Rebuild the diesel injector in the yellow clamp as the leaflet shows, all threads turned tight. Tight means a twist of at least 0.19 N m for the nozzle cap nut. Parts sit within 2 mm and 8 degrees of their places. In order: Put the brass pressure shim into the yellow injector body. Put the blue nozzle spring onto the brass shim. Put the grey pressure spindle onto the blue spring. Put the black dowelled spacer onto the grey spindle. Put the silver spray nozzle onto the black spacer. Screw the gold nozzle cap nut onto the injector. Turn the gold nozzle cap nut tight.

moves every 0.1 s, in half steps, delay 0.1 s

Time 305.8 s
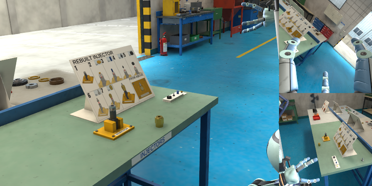C518 R632540651405510530528486595142t500418647i571541647m429541647e646504565

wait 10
B501502501
B505506503
B510512505
B515518508
B519524510
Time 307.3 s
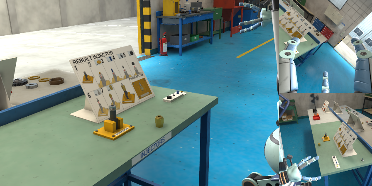C518 R627540651405510529527486595142t500418647i571541647m429541647e642504565

B522529512
B524532514
B526534515
B527535515
B527535515
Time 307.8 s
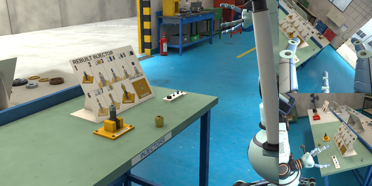C518 R601540646403510524523486596142t500418647i571541647m429541647e622504561

B526533515
B525532514
B522529513
B519524511
B515519508
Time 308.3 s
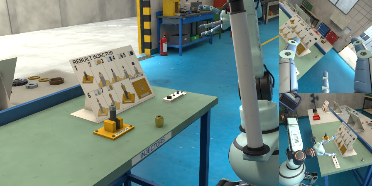C518 R574540639402510519517486597142t500418647i571541647m429541647e600504556

B510513506
B505507503
hold
hold
hold
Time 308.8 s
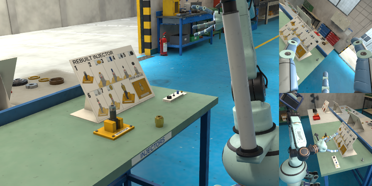C518 R567540637402510517516486598142t500418647i571541647m429541647e592504553

hold
hold
R496512502496498500500t500511500i491495500m509495500
R490528505490496499500t500512500i490494500m510494500
R480548507483492487500t500511500i491495500m509495500
R472564508478488473500t500507499i491495499m509495499
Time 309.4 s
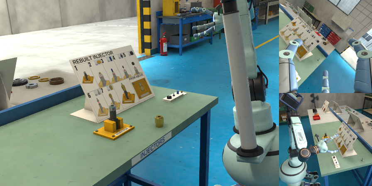C518 R567543637402511516515489598130t500427647i563536647m437536647e593504555

R472564508482486461500t500506500i491495500m509495500
R475558510487486451500t500505500i491495500m509495500
R477556509493486446500t500506500i490494500m510494500
R474556508495488444500t500507500i490494500m510494500
R472558508499488444500t500508500i490494500m510494500
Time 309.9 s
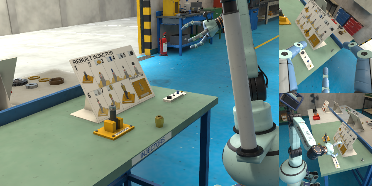C518 R560560640412547500501501600103t500437647i550529647m450529647e593505560

R472560508503486446500t500508500i490494498m510494498
R474564508505486446500t500508500i490494494m510494494
R478568505507486445500t500508500i490494490m510494490
R482572503511486447500t500508500i489494488m511494488
R484576501515486447500t500512494i490495492m510494492
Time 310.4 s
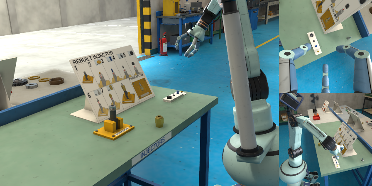C518 R554579641447584492489502599069t500450647i534519641m466519641e590506562

R486580501519484447500t500512490i491495495m509495495
R488584501519482451500t500512488i492495499m508495499
R492588498514482459500t500511491i495497499m505497499
R494586498508484467500t500509495i495497500m505497500
R498570500501490480500t500507498i496497500m504498500
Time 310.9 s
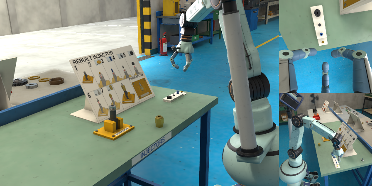C518 R551602642490600501474497596036t500468634i521512633m480512633e584508565

R500544500498496492500t500505500
R502520500t500504500i498499500m502499500
Rt500507500
R500500498500500500500t500504499i496498498m504498498
Rt500504500i499500500m501500500
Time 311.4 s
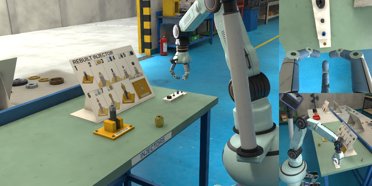C518 R551613642500600500469500595024t500478633i517509633m483509633e581511571

Rt500502499i496498498m504498498
R498508498t500501501i501501501m499501501
R496522494
R496538492
R497548490
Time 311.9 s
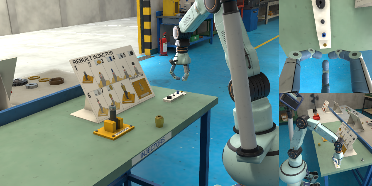C518 R551615642500600500469500595019t500482633i515509632m485509632e580511571

R498542494m499500500
R498530498
R500516498
hold
hold
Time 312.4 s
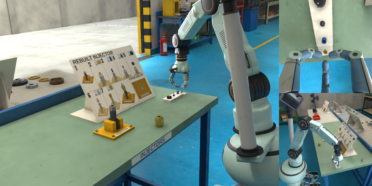C518 R550624640500600500469500595021t500481633i515509633m484509633e579513574

hold
R500516502500500498500
R500530502
R500528500
R500518500
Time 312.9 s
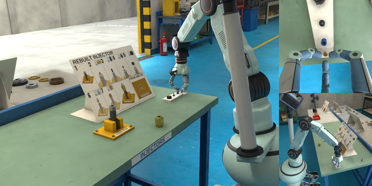C518 R550628640501600500469500595021t500481633i515509633m484509633e578514576

R500510500
hold
hold
Rt500506500i496497500m504497500
hold
Ri495497500m505498500
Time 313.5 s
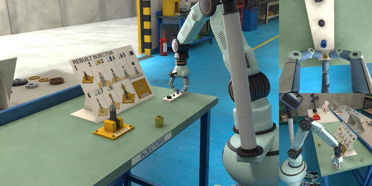C518 R550630640501600500469500595019t500483633i515509633m485509633e577515577

Rt500505500i495497500m505498500
Rt500505500i495497500m505498500
Rt500503500i499500500m501500500
Rt500502497i496498497m503498497
Rt500503496i494497495m505496495
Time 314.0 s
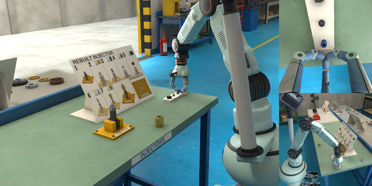C518 R550630640501600500469500595007t500489634i510506634m489507634e577515577

hold
Rt500503498i495498496m505497496
Rm505498497
hold
hold
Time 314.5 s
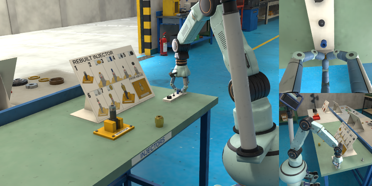C518 R550630640501600500469500595007t500489633i510505633m489506633e577515577

R500488500
R500472500
R496452496
R491432489
R476418469
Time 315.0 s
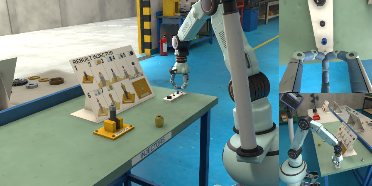C518 R550624640500600500469500595007t500489633i510505633m489506633e578513574

R461414446498498500500
R450426429498496500500
R439438416
R436454410500496500500
R432462406
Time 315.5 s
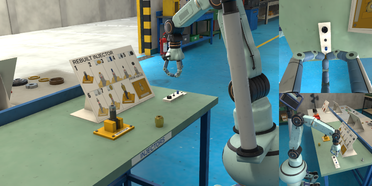C518 R539603624500600500467500594007t500489633i510505633m489506633e584507559

R432470404498496500500
R430478402
R428484400498496500500
R428486400
R428488400498496502500
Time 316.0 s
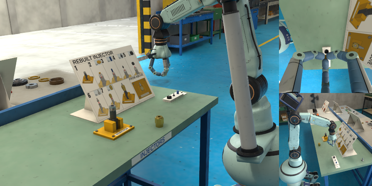C518 R520596598501600501464499593007t500489633i510505633m489506633e587505552

R428492400498496502500
R428494400498496500500
R428496400496496500500m506498496
R426496398496496502500
R428498396498496502500
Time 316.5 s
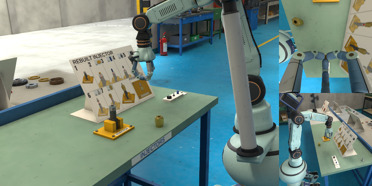C518 R501593572501600501461500592007t500489633i510505633m489506633e581506552

R428500398
R426500398498496500500
R428502400498496500500
R428506400
R436514410498498502500
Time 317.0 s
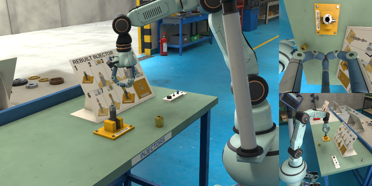C518 R481592545501600501458500591007t500489633i510506633m489506633e565511548

R449520427
R469524456
R487524483
R496516496
hold
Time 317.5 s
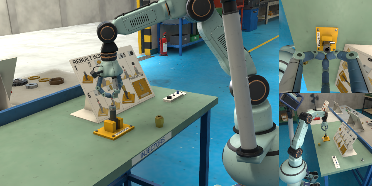C518 R470597529501600500457500590007t500489633i510506633m489506633e553517542

R500502500
hold
hold
hold
R498512502
R496524504
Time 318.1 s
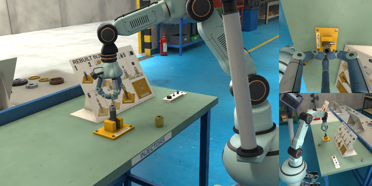C518 R470597529500600500457500590007t500489633i510506633m489506633e553517542

R496528504t500502499i494498496
R496524502
R500516502
R500510502
R500504500
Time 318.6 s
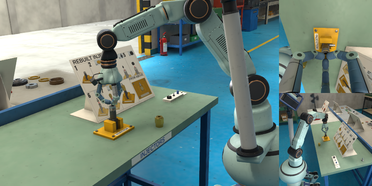C518 R469604529500600500457500590007t500489633i510506633m489506633e552519543

hold
hold
hold
R500504500
R500508500
hold
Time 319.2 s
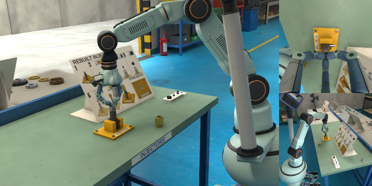C518 R469605529500600500457500590007t500489633i510506633m489506633e551519543

hold
hold
R500502500
hold
R500502500
Rt500501499i495499497m505498497
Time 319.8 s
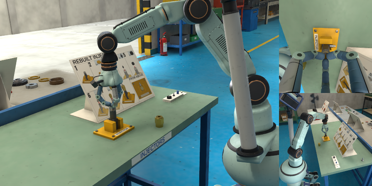C518 R469605529500600500457500590007t500489633i510506633m489506633e551519543

Rt500501500i498500499m502499499
Rt500499500i501501500m499501500
Rt500497500i503502500m497502500
Rt500494500i505503500m495503500
Rt500494500i505503500
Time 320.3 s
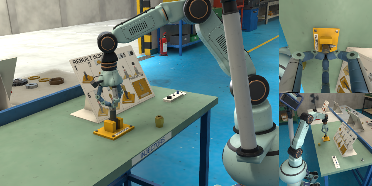C518 R469605529500600500457500590011t500487633i511507633m488507633e551519543

hold
hold
hold
hold
R500488502t500499500
R505476510
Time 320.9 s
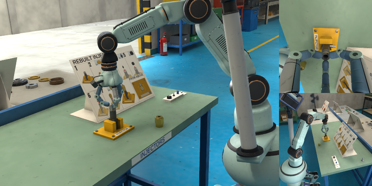C518 R469605529500600500457500590020t500482633i515509633m485509633e551519543

R522472533
R544476559
R561482582500502500500
R570490596500504500500
R572496602500506498500
